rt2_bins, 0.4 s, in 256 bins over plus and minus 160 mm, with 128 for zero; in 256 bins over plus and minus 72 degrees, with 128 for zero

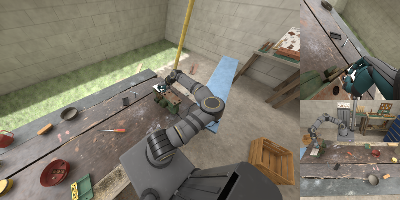R 386 -319 952, -14 1 -99, 97 22 -13, 2, tips 14 28 90, 16 47 92, 5 37 57. Base. Head -38 52. Camera -2 111 1559, 49 -39 -78, -62 -78 0

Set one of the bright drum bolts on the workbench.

0 128 128 130 128 128 128 253 128 128 128 128 128 128 128 128 128 128 128 128 128 128
